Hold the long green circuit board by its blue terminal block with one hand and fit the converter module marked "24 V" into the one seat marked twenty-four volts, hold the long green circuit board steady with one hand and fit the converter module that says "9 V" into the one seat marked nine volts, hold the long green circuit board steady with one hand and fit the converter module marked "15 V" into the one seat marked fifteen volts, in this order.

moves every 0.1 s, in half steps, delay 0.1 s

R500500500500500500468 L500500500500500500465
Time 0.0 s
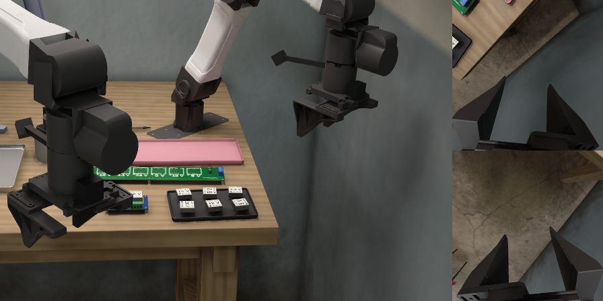C525 R447634467498600503568499573075 L548635575498600501568501573075

R507500509498496498500 L486500498501494504500
R517500526498492496500 L463502497499486510500
R531504551493484495500 L434508492499470520500
R546508575491474491500 L405514484500454528500
R558508593489466489500 L384516478502440534500
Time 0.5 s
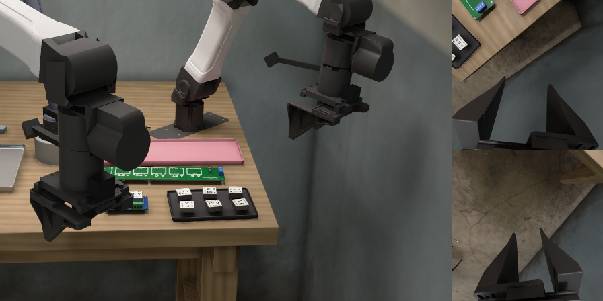C525 R453635475500600500561499580043 L538637574487599500554507584058

R564508603490464487500 L370518480507434537500
R564508607490462487500 L371518482511434539500
R564510607492462487500 L372518480517436538500
R566514606492462487500 L393514483516446532500
R572520606494462487500 L420510488513460525500
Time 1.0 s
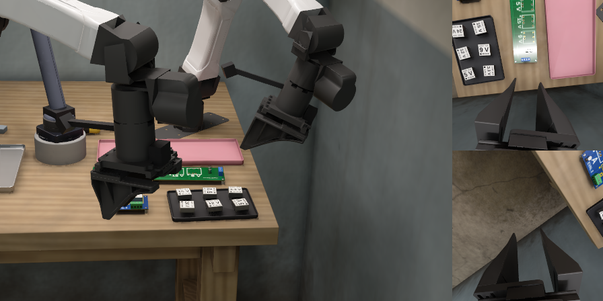C525 R469639499511599497533500594043 L510642570459591497504505600040

R574522609495460489500 L453506494508476515500
R572528608495458491500 L479502497
R572526610496458488500 L492500499
R572522608500460486500 L496498501500500500500
R560514593502466488500
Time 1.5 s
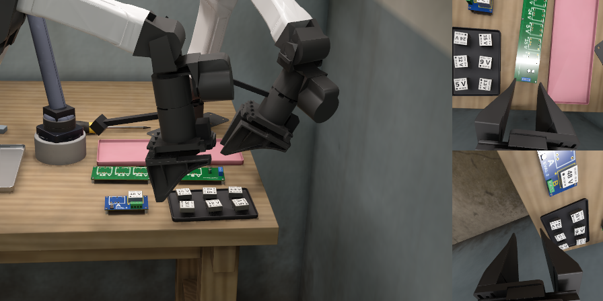C525 R485643524522598500502500600043 L505644569453588497494500600040

R547510571501474492500
R528506543
R514502518
R505502505500498498500
hold
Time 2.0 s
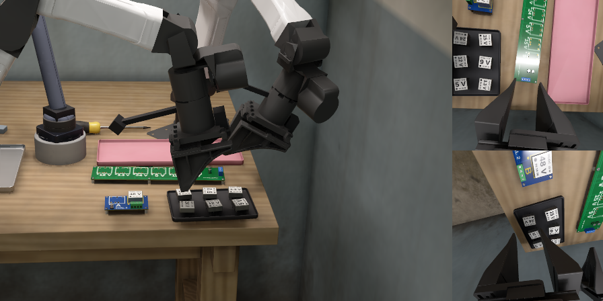C525 R490644533525597503491500600043 L505644569453588497494500600040

hold
hold
R500504500 L496500499500498500500
R501508506502496498500 L496512499500496502500
R502514512501496496500 L498528500501492504500
R502536512502496498500 L496540501501490506500
